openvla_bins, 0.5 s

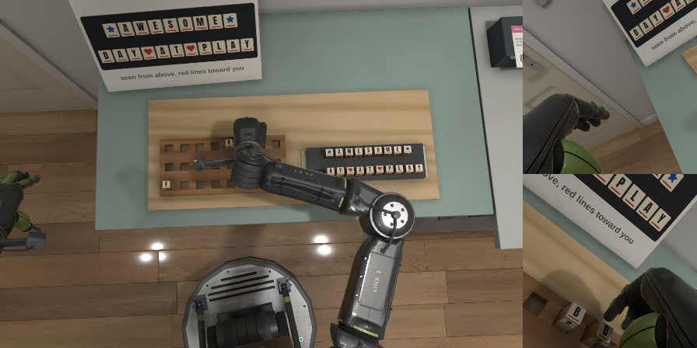R -43 -82 1023, 1 15 99, -4 -99 15, 13, tips 16 27 124, 15 67 125, 7 43 74, -10 40 66, -21 39 60. L -456 67 819, 1 15 99, 20 97 -15, 96, tips 15 12 123, 21 -106 124, 4 -106 125, -13 -107 122, -28 -104 102. Base. Camera 1060, -1 -15 -99

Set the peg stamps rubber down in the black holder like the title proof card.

128 129 133 128 128 128 6 127 132 128 128 122 128 128 128 128 128 128 128 128 128 128 128 128 128 128 128 128 255 128 128 128 128 128 128 128 128 128 128 128 128 128 128 128 128 128 128
